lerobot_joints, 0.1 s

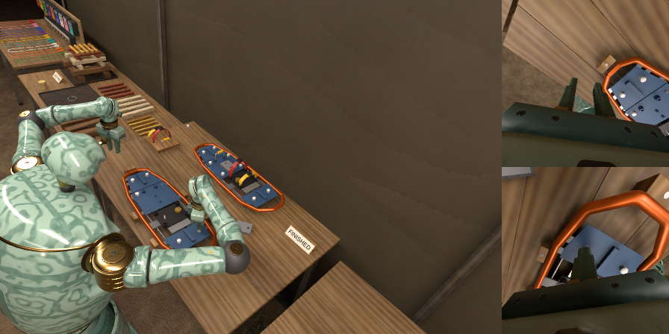R joints 102 44 -85 116 -129 115 89, 472 -171 880, 0 0 -100, -82 -58 0, 0. L joints 110 74 -81 115 144 -129 -72, 452 370 953, 0 1 -100, 34 -94 -1, 29. Torso joints 204. Base. Camera -77 -744 1829, 64 45 -62, 65 -75 12
{"right_j1.pos": 101.6, "right_j2.pos": 43.7, "right_j3.pos": -84.8, "right_j4.pos": 116.1, "right_j5.pos": -128.5, "right_j6.pos": 114.7, "right_j7.pos": 89.1, "right_grip.pos": 0, "left_j1.pos": 109.8, "left_j2.pos": 73.9, "left_j3.pos": -80.6, "left_j4.pos": 114.7, "left_j5.pos": 143.6, "left_j6.pos": -129.0, "left_j7.pos": -72.4, "left_grip.pos": 27, "t1.pos": 203.5, "forward.pos": 0.0, "left.pos": 0.0, "turn_left.pos": 0.0}

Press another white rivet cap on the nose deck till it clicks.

{"right_j1.pos": 100.3, "right_j2.pos": 43.7, "right_j3.pos": -85.3, "right_j4.pos": 115.9, "right_j5.pos": -129.3, "right_j6.pos": 113.5, "right_j7.pos": 89.4, "right_grip.pos": 0, "left_j1.pos": 109.8, "left_j2.pos": 73.6, "left_j3.pos": -80.6, "left_j4.pos": 114.4, "left_j5.pos": 143.5, "left_j6.pos": -129.0, "left_j7.pos": -72.4, "left_grip.pos": 27, "t1.pos": 203.3, "forward.pos": 0.0, "left.pos": 0.1, "turn_left.pos": 0.0}
